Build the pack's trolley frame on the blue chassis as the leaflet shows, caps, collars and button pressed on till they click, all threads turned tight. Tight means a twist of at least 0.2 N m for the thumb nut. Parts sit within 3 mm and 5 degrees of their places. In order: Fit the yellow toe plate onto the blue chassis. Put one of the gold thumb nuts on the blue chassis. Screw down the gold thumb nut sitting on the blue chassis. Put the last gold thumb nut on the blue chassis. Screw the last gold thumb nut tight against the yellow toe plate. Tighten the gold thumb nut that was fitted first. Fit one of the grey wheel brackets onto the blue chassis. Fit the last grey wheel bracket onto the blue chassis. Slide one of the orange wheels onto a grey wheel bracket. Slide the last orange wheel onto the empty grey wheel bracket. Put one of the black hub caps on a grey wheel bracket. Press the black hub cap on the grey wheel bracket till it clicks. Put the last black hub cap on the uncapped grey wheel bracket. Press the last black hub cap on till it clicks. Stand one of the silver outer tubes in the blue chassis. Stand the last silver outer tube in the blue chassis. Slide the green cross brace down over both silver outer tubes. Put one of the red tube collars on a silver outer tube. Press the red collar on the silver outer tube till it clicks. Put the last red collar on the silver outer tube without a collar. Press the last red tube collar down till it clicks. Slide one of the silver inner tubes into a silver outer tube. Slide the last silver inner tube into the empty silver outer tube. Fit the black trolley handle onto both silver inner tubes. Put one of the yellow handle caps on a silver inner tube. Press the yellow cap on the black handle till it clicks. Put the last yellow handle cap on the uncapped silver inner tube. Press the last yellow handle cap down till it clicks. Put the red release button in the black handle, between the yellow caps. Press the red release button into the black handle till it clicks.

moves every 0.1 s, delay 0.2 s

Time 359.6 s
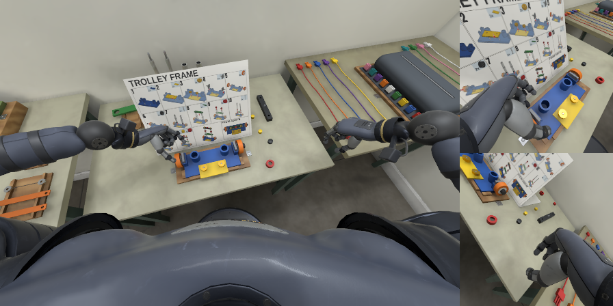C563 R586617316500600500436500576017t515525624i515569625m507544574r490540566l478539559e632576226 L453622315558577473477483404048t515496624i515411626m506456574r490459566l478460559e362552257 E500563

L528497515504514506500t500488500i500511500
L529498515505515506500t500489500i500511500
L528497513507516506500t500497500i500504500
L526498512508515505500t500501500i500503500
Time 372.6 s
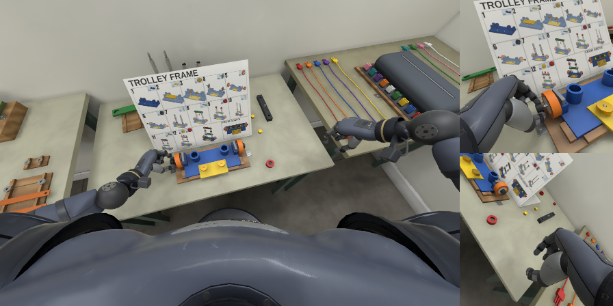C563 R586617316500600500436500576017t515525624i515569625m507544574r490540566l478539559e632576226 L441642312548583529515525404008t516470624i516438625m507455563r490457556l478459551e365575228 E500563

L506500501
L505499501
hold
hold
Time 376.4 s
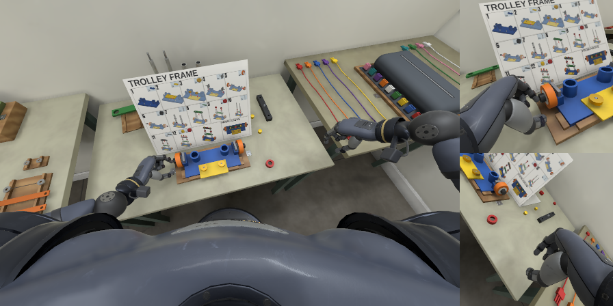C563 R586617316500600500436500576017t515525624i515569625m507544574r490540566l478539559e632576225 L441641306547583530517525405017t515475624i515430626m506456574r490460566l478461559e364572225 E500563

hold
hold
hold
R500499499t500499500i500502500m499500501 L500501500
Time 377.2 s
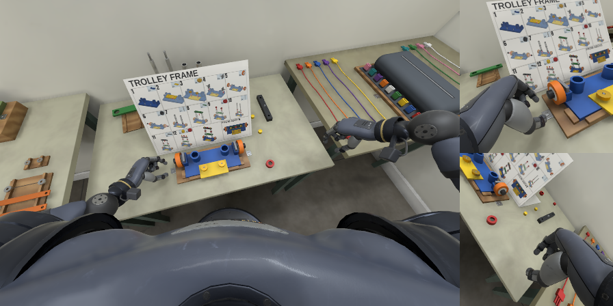C563 R586617316500600500436500576020t515523625i515572626m506543577r490540566l478539559e632576226 L436642304548583530516525405017t515475624i515431626m506456574r490460566l478461559e363567225 E500563

Ri507515497m502546517
R500500500m502529503
Rm502511499
hold
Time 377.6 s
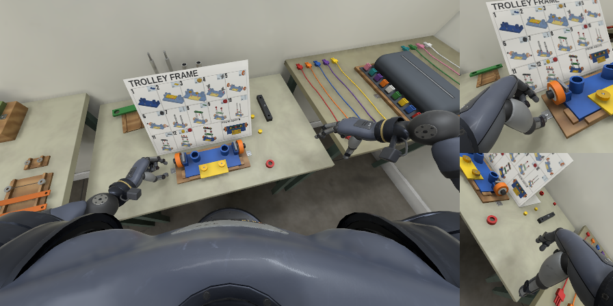C563 R586617316500600500436500576088t515492624i521601626m504588626r490540566l478539559e632576226 L436642304548583530516525405017t515475624i515431626m506456574r490460566l478461559e363567225 E500563

Rm500502500 L498500503499503501500
L493500509496509502500
L489499515493514502500
L488497516493516503500
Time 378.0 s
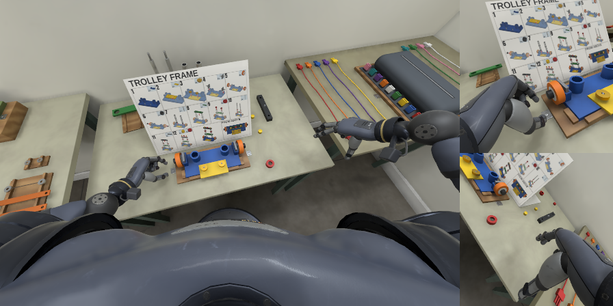C563 R586617316500600500436500576096t515488623i523606624m506606625r490540566l478539559e632576226 L436642304548583529515525404017t515475624i515431626m506456574r490460566l478461559e362566226 E500563

L487494515494516504500
L486491512494516505500
L485488510495516507500
L482484508497515509500
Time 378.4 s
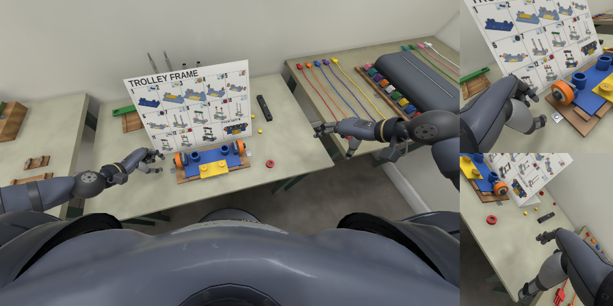C563 R586617316500600500436500576096t515488623i523606624m506606626r490540566l478539559e632576226 L432641309549586512494517402017t515475624i515431626m506456574r490460566l478461559e360552241 E500563

L482482506499514511500
L483480504501513512500
L485480502502513512500
L487479502504512512500
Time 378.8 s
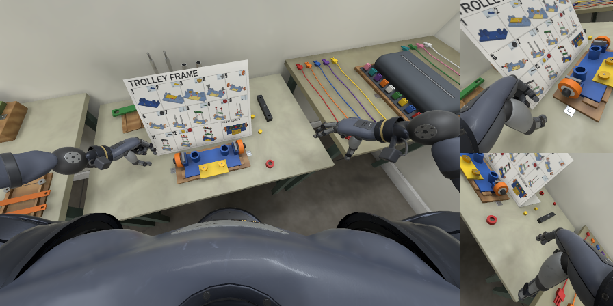C563 R586617316500600500436500576096t515488623i523606624m506606626r490540566l478539559e632576226 L423634313537593495467508406017t515475624i515431626m506456574r490460566l478461559e361539247 E500563

L488480502505511513500
L489480502505511513500
L490480503504512512500
L490481503504511511500e507479498
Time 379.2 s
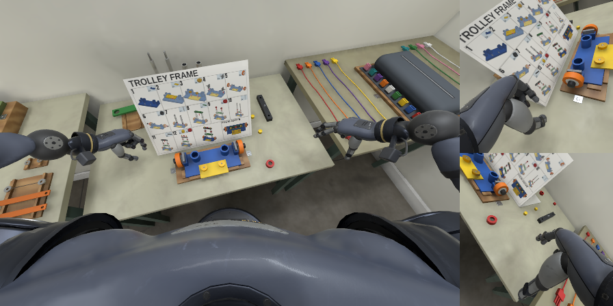C563 R586617316500600500436500576096t515488623i523606624m506606626r490540566l478539559e632576226 L416626314518598495450505414017t515475624i515431626m506456574r490460566l478461559e363526247 E500563

L492484503503509509500e506483498
L496492502e503492498
hold
L500500500
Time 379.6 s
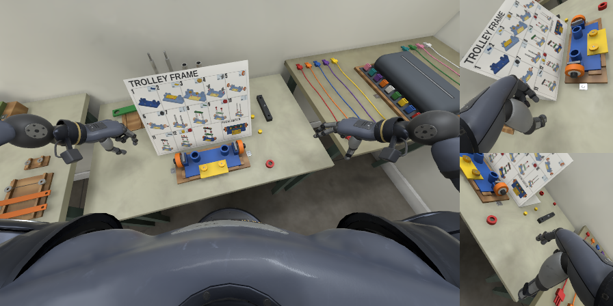C563 R586618316500600500436500576096t515488623i523606624m506606626r490540566l478539559e632576226 L411618316500600499436500423017t515475624i515431626m506456574r490460566l478461559e366517247 E500563

hold
B500500501
B504500510
B512500527
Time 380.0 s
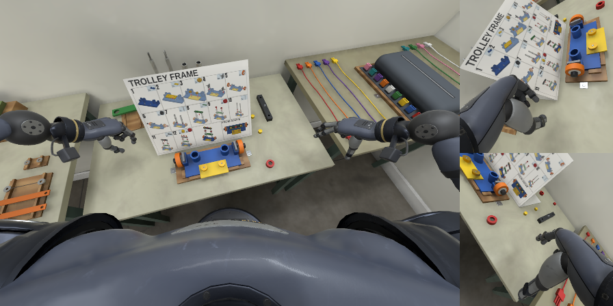C563 R586617316500600500436500576096t515488623i523606624m506606626r490540566l478539559e632576226 L411617316500600499436499423017t515475624i515431626m506456574r490460566l478461559e366516246 E500563

L499501501 B519501546
R498501503 L498502502500500500500 B523501557
B525501559
R499499500 L499500499 B523501554
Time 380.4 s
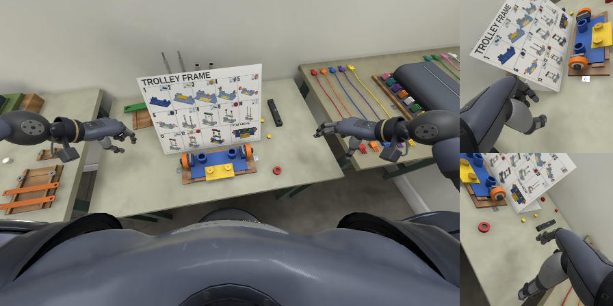C563 R585617316500600500436500576096t515488623i523606624m506606626r490540566l478539559e631576221 L411617316500600500436499423017t515475624i515431626m506456574r490460566l478461559e367516248 E500563

B518501543
R501500499 B510500525
R501500498 L501499499
R502500497 L502498499
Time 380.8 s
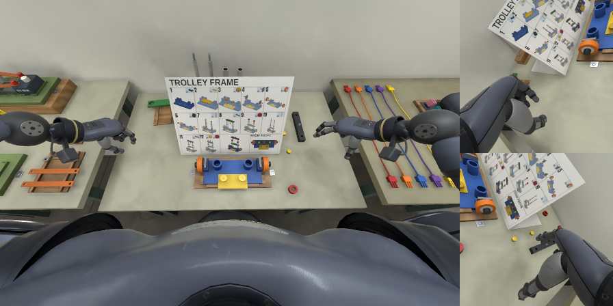C563 R585617316500600500435500576096t515488623i523606624m506606626r490540566l478539559e632575226 L411617315500600500436500423017t515475624i515431626m506456574r490460566l478461559e366517245 E500563

hold
R500500500
hold
hold
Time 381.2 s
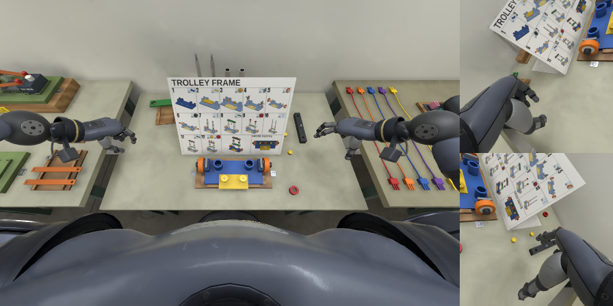C563 R586617316500600500436500576096t515488623i523606624m506606626r490540566l478539559e631576226 L411617316500600500436500423017t515475624i515431626m506456574r490460566l478461559e366516247 E500563

hold
hold
hold
hold
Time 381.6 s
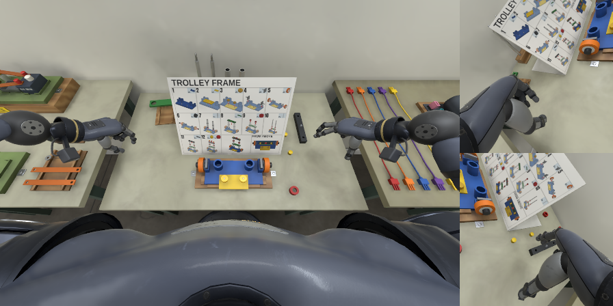C563 R586617316500600500436500576096t515488623i523606624m506606626r490540566l478539559e632576226 L411617316500600500436500423017t515475624i515431626m506456574r490460566l478461559e366516246 E500563

hold
hold
hold
R496496513500501505500t500509501i500494501m500496500
R492492525499502509500t500516501i500486501m500488500
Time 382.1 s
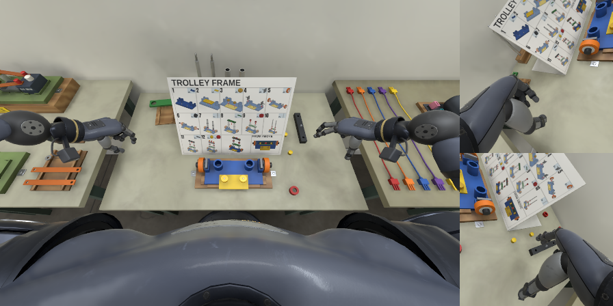C563 R586617316500600500436500576096t515488623i523606624m506606626r490540566l478539559e632576226 L411617316500600500436500423017t515475624i515431626m506456574r490460566l478461559e366516246 E500563

R492492527499502509500t500515501i500486501
R492494523500501508500t500513500i500489500m500489500e508473524
R492495521500501507500t500513500i500489500m500488500
R495495520500502507500t500514500i500489500m500488500
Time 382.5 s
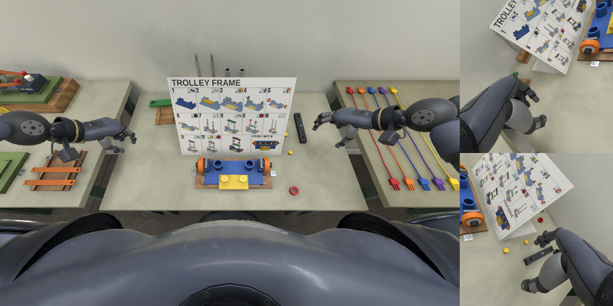C563 R583615324490600499437495578078t515502624i523593626m506597626r490540566l478539559e634570234 L411617316500600500436500423017t515475624i515431626m506456574r490460566l478461559e366516246 E500563

R495494524500502508500t500507500i500489500m500488500e495521517
R489494531499501509500t500504500i500494500m500488500e485553525
R485493536498501510500t500502500i500495500m500495500e479554534
R482492541497502510500i500496500m500495500
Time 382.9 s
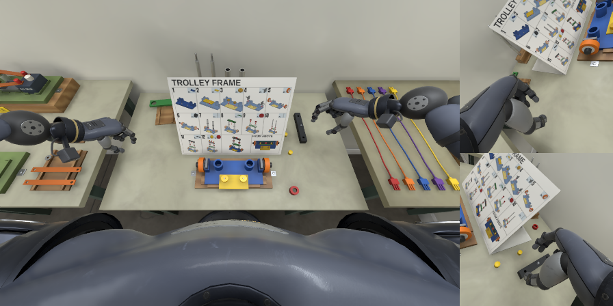C563 R579612335478597499440488579049t515516624i523579626m506581626r490540566l478539559e636565243 L411617316500600500436500423017t515475624i515431626m506456574r490460566l478461559e367516247 E500563

R478490545497502510500t500503500
R475489546496503510500m500496499
R473488544496504509500t500501500m500499500
R471488542495506508500t500501500
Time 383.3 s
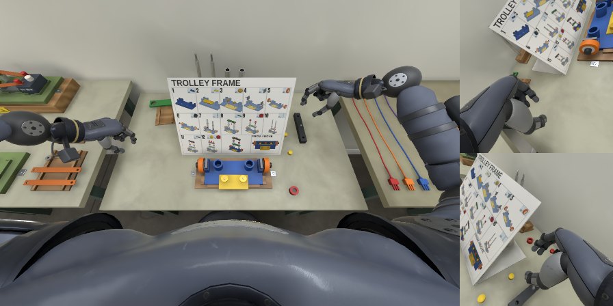C563 R571609351465593495444483581042t515518624i523574626m506575626r490540566l478539559e625585261 L411617316500600500436500423017t515475624i515431626m506456574r490460566l478461559e366516247 E500563

R469489540495507506500
R465490538495507505500
R462491536495508504500
R461492533495509502500
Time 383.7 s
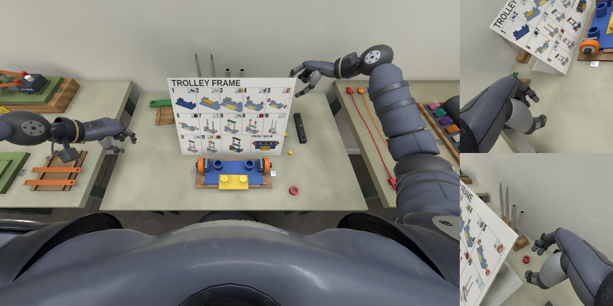C563 R556604371452587490453484587040t515519624i523574626m506574626r490540566l478539559e612589281 L411617316500600500436500423017t515475624i515431626m506456574r490460566l478461559e366516246 E500563

R459493531496509501500
R457495530496509500500
R456498528495509498500
R456499526495508497500
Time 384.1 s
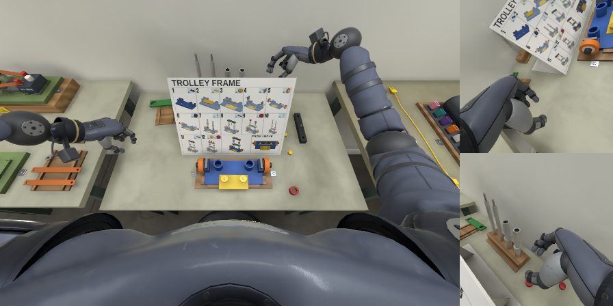C563 R538600386448585489465490593040t515520624i523574626m506574626r490540566l478539559e599588296 L411617316500600500436500423017t515475624i515431626m506456574r490460566l478461559e366516247 E500563

R457500524496508497500
R466500518497506497500
R477501512498504498500
R489501506
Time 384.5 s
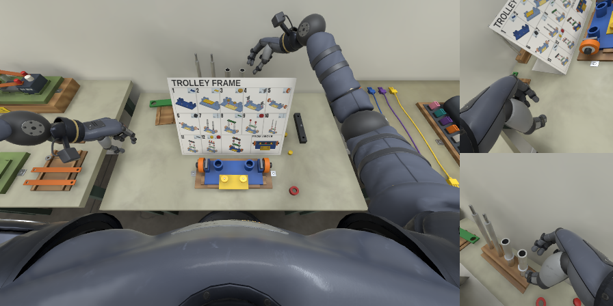C563 R519600397450586489475499597040t515520624i523574626m506574626r490540566l478539559e583583308 L411617316500600500436500423017t515475624i515431626m506456574r490460566l478461559e367516246 E500563

R497500502500501500500
hold
hold
R497508498
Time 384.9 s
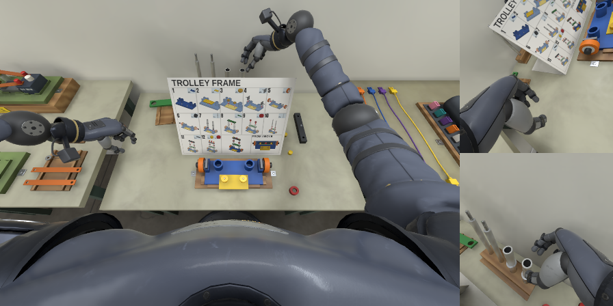C563 R515600399451586489478500598040t515520624i523574626m506574626r490540566l478539559e577581311 L411617316500600500436500423017t515475624i515431626m506456574r490460566l478461559e366516246 E500563

R494517497
R493520496
R494517497501500499500
R496510498
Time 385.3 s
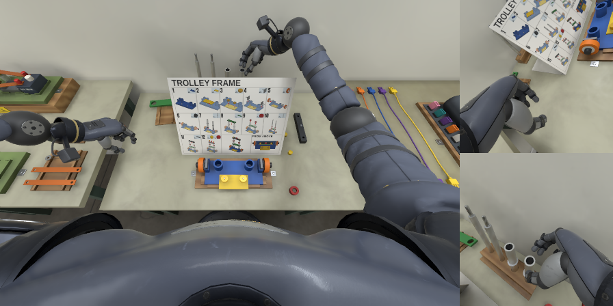C563 R514604399451587489478500598040t515520624i523574626m506574626r490540566l478539559e577583310 L411617316500600500436500423017t515475624i515431626m506456574r490460566l478461559e366516247 E500563

hold
hold
Rt500504500i500495500m500495500
Rt500505500i500494500
Ri500494500m500494500
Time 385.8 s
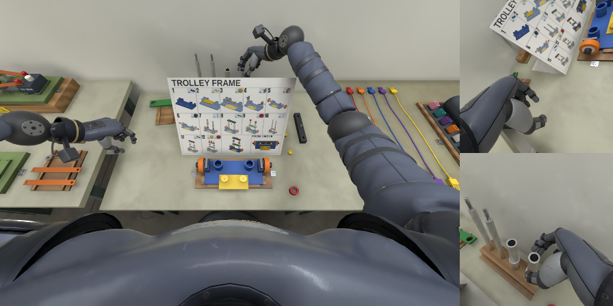C563 R512608398452587489478500598040t515520624i523574626m506574626r490540566l478539559e576585309 L411617316500600500436500423017t515475624i515431626m506456574r490460566l478461559e366516246 E500563

Rt500504500i500494500m500494500
Rt500504500i500494500m500494500
Rt500504500i500494500m500494500
Rt500505500i500494500m500494500
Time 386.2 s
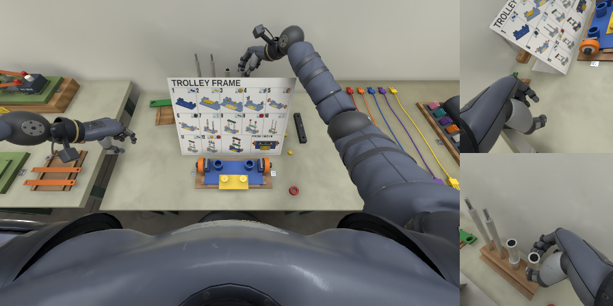C563 R512608398452587489478500598028t515524624i523567626m506567626r490540566l478539559e576585309 L411617316500600500436500423017t515475624i515431626m506456574r490460566l478461559e366516246 E500563

Rt500505500i500494500m500494500
Rt500501499i500498499m500499499
Rt500507498i500497498m500497498r500500499
Rt501513496i499495498m500496497r500500497l501500497
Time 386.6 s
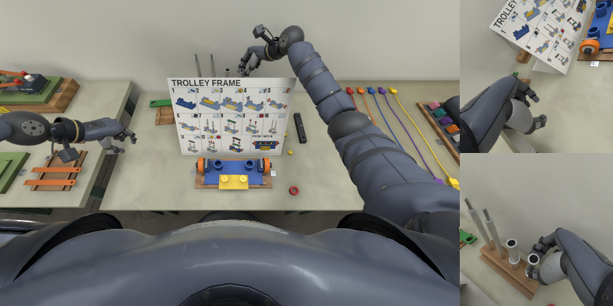C563 R512608398452587489478500598019t515527625i524561626m506561626r490540566l478539559e576585309 L411617316500600500436500423017t515475624i515431626m506456574r490460566l478461559e366516246 E500563

Rt501516496i499493498m500494497
R500499500r500500497
R500492500i499492497m500493497r500500497l501501497
R500485500
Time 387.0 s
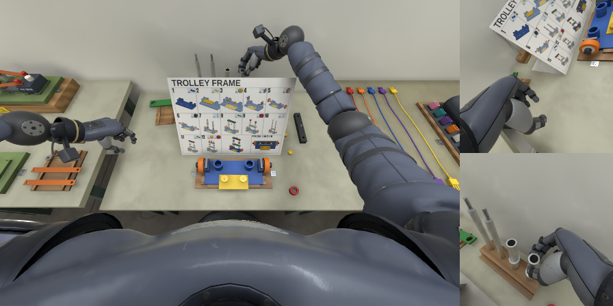C563 R512608398452587489478500598017t515529624i524561625m506561625r490540564l479539558e576585309 L411617316500600500436500423017t515475624i515431626m506456574r490460566l478461559e366516246 E500563

R500480500r500500497e505489504
R500480499t502514496i498493498r500500497l500500498e504490504
R501481500e501492503
R500484500r500501498l500500498e500493503
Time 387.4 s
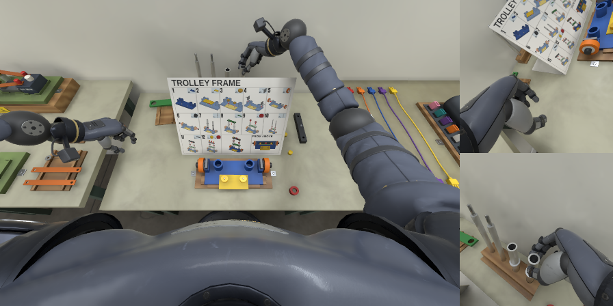C563 R512604398452587489478500598017t515529624i524560625m507561625r490540561l479540555e577582310 L411617316500600500436500423017t515475624i515431626m506456574r490460566l478461559e366516246 E500563

R500491500
R500497500
Rr499501499l500501499
hold
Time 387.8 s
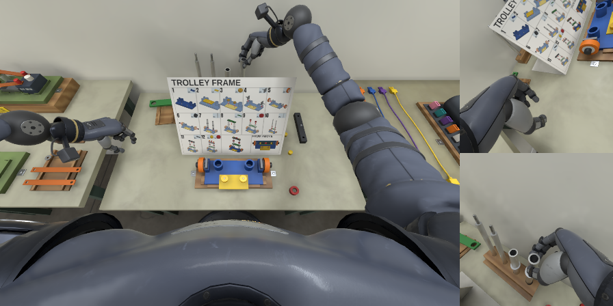C563 R512597398452587489478500598017t515529624i524560626m507561625r491541558l479540552e577579312 L411617316500600500436500423017t515475624i515431626m506456574r490460566l478461559e366516246 E500563

R500498499
R499488497501498500500r500501499l500501499
R499476494502496500500
R498463489502494499500
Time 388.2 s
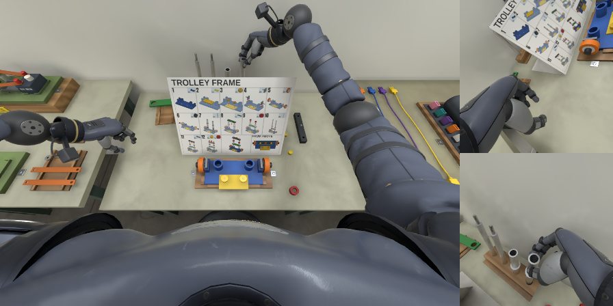C563 R512597398452587489478500598017t515529624i524560626m507561625r490541557l479541552e577579312 L411617316500600500436500423017t515475624i515431626m506456574r490460566l478461559e366516246 E500563

R498454486502493499500
R497449485502492500500
R496450483502491500500
R495451481502491500500
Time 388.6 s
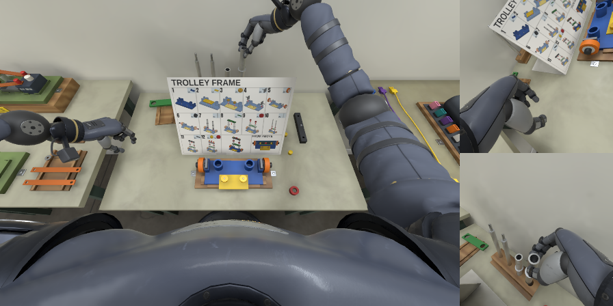C563 R511582394454588488470497595017t515529624i524560626m507561625r490542556l478542551e578574313 L411617316500600500436500423017t515475624i515431626m506456574r490460566l478461559e366516246 E500563

R494451479501491500500
R493453477501490500500
R491455474501490500500e497477505
R489459470500490500500e498477504
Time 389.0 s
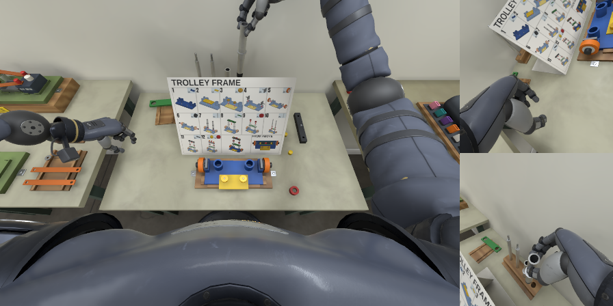C563 R509560385455588485458494591017t515529624i524560626m507561625r490542556l478542551e578564316 L411617316500600500436500423017t515475624i515431626m506456574r490460566l478461559e366516246 E500563

R487462467500489500500
R484470462499487500500
R482480458499486500500
R480493455498486499500
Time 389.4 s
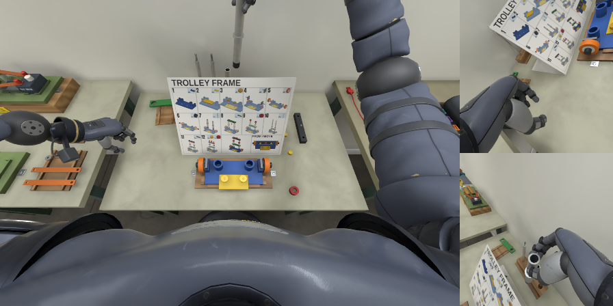C563 R505542372458589479444493583017t515529624i524560626m507561625r490542556l478542551e577555318 L411617316500600500436500423017t515475624i515431626m506456574r490460566l478461559e366516246 E500563

R480505455498485498500
R480516457497485498500
R481525460497486497500
R482532463497487496500
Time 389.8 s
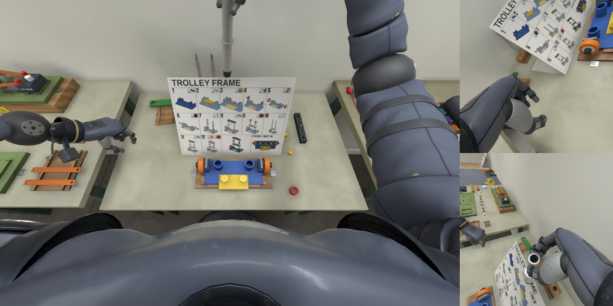C563 R496539353466589469428496569017t515529624i524560626m507561625r490542556l478542551e574556318 L411617316500600500436500423017t515475624i515431626m506456574r490460566l478461559e366516246 E500563

R483535465498488496500
R484538468498488496500
R486541471497489496500
R487542473497490495500
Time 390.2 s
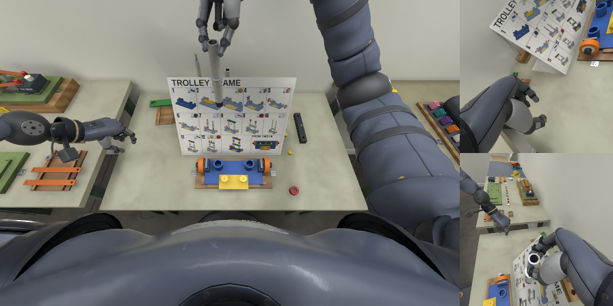C563 R489552336477589460416503554017t515529624i524560626m507561625r490542556l478542551e571565317 L411617316500600500436500423017t515475624i515431626m506456574r490460566l478461559e366516246 E500563

R487543474497491495500e497521494
R488544475497491495500e503513495
R489545476497492494500e502512495
R490544478497493494500e497516494
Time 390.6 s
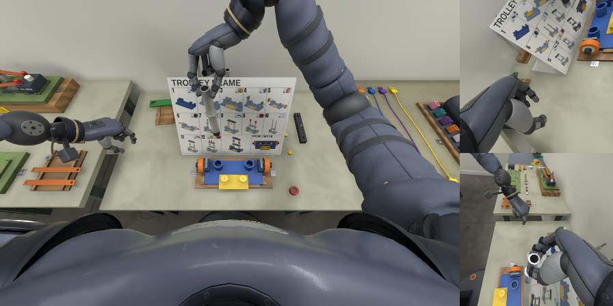C563 R483570323490588454409511540017t515529624i524560626m507561625r490542556l478542551e569575315 L411617316500600500436500423017t515475624i515431626m506456574r490460566l478461559e366516246 E500563

R491542480498494495500
R493531486499495496500
R496519491499497497500
R498509496
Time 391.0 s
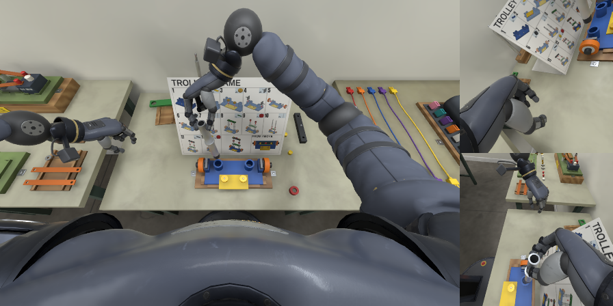C563 R480587314502587450406519530017t515529624i524560626m507561625r490542556l478542551e568582313 L411617316500600500436500423017t515475624i515431626m506456574r490460566l478461559e366516246 E500563

R500502499t502514496i499492497m499494498r500501499
hold
hold
hold
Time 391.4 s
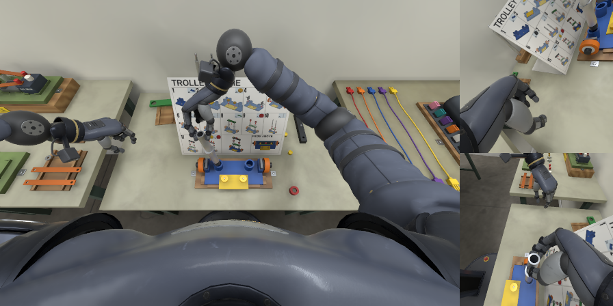C563 R478595311507586450406523526017t515529624i524560626m507561625r490542556l478542551e567584312 L411617316500600500436500423017t515475624i515431626m506456574r490460566l478461559e366516246 E500563

R501501501500500499500
R502503501
R501505501
R500505500
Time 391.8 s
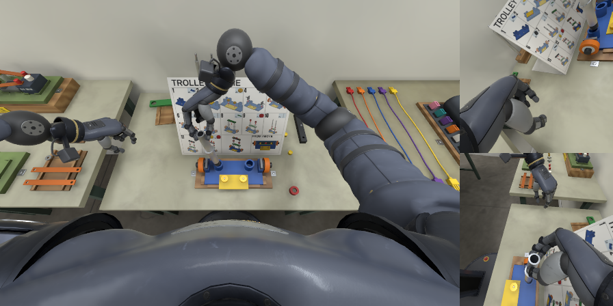C563 R478595311507586450406523526016t515529624i524560625m506561625r490543556l478542551e567584312 L411617316500600500436500423017t515475624i515431626m506456574r490460566l478461559e366516246 E500563

R499504500
R498502501
R497501501
R497500501
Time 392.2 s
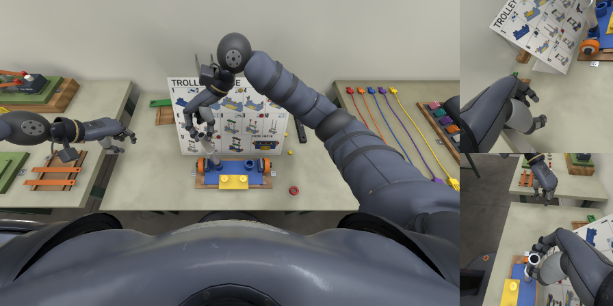C563 R479597311508586450406524526016t515529624i524560625m506561625r490543556l478542551e567585311 L411617316500600500436500423017t515475624i515431626m506456574r490460566l478461559e366516246 E500563

hold
R502499499501500502500
R505499498501500504500
R507500498501500504500
